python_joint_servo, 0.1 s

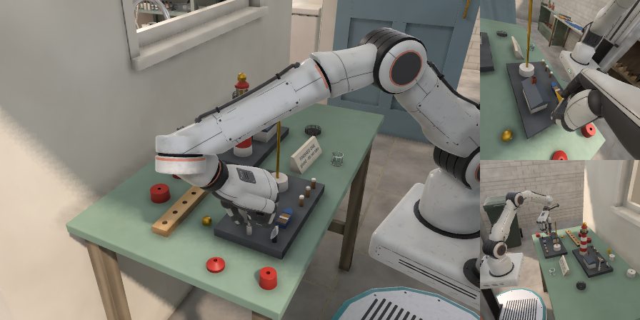R joints -57 40 73 -62 138 137, 398 381 80, 18 -19 -96, -59 -80 5, 11, tips 22 44 177, 22 89 178, 9 63 102, -14 58 90, -31 56 80. Torso joints 410. Base. Camera -68 939 666, 57 -64 -51, -76 -65 -2
arm.servo_j([-0.998, 0.700, 1.273, -1.089, 2.403, 2.383])
arm.gripper.move(0.011)
arm.move_thumb(0.022, 0.044, 0.177)
arm.move_index(0.022, 0.089, 0.178)
arm.move_middle(0.009, 0.063, 0.102)
arm.move_ring(-0.014, 0.058, 0.090)
arm.move_little(-0.031, 0.056, 0.080)
torso.move(0.410)
base.move(0.000, 0.000, 0.000)

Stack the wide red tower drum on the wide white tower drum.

arm.servo_j([-0.999, 0.698, 1.272, -1.095, 2.411, 2.378])
arm.gripper.move(0.013)
arm.move_thumb(0.022, 0.042, 0.177)
arm.move_index(0.022, 0.091, 0.178)
arm.move_middle(0.009, 0.063, 0.104)
arm.move_ring(-0.014, 0.058, 0.093)
arm.move_little(-0.030, 0.056, 0.082)
